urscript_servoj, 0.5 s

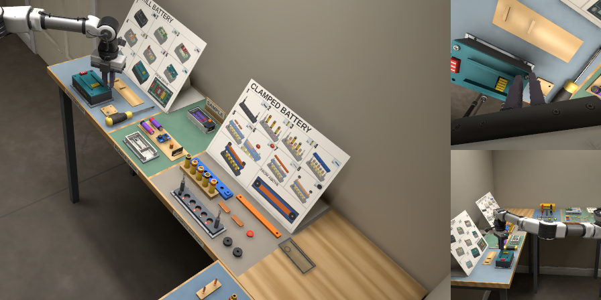R joints -33 99 91 75 -99 -92 100, 850 -46 74, 0 0 -100, 63 -78 0, 13. Torso joints 567. Base. Camera 144 -1223 1111, 56 46 -69, 74 -65 17
servoj([-0.5805, 1.7242, 1.5847, 1.3043, -1.7210, -1.5975, 1.7370])
rq_move(226)
set_torso([0.567])
set_base([0.000, 0.000, 0.0000])

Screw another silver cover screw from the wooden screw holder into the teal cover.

servoj([-0.5798, 1.7615, 1.6351, 1.3072, -1.7734, -1.5606, 0.6976])
set_torso([0.566])
